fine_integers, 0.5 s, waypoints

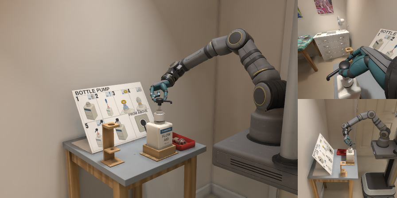R 463 146 1041, -59 47 -65, 62 78 0, 17, tips 13 18 105, 13 57 105, 5 38 52. Base. Camera -284 938 1263, 70 -69 -20, -70 -71 0
46320,14610,104123,-7541,-21757,-3533,1731,1279,1776,10452,1304,5745,10528,516,3788,5242,0,0,0

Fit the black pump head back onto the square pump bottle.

46166,14613,103114,-11165,-20494,-5222,207,1380,3255,10146,1500,4299,10126,516,3792,5235,0,0,1
